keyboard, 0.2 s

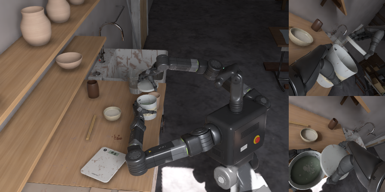R -5 1041 1746, -1 100 4, -72 -3 70, 96, tips 15 -22 117, 22 115 120, 4 114 121, -13 111 120, -28 105 102. L -8 1132 1670, 66 10 74, 74 4 -67, 96, tips 0 19 118, 28 -110 119, 1 -107 120, -22 -104 118, -45 -97 104. Camera 2152, -1 54 84, 100 2 0

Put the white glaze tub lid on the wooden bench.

R> d6 f8 w35 e3 L> d13 f1 w2 k1 e2 l1
